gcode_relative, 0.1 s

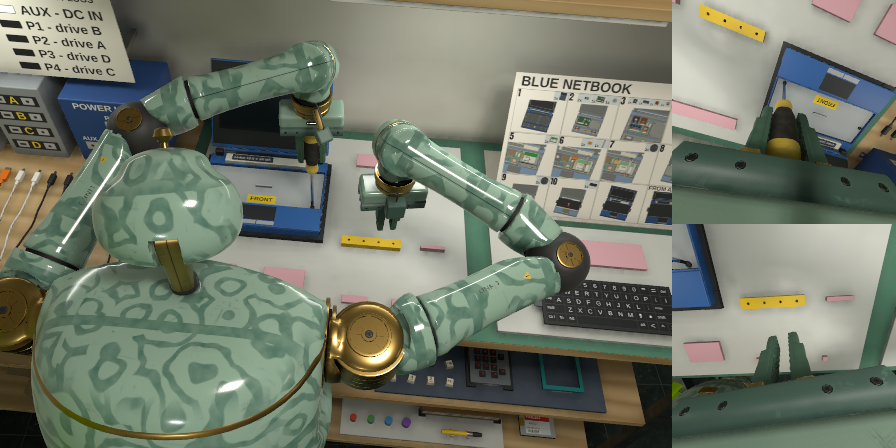R 411 -272 973, 5 1 -100, 17 -99 0, 13. L 518 -122 1022, 1 0 -100, -12 99 0, 29. Base. Camera -251 -205 1842, 60 2 -80, 8 -100 3

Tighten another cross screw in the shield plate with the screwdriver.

T2 G91 G1 X-0.9 Y0.6 Z-0.4 A0.0 B-0.1 C11.1 S0.3
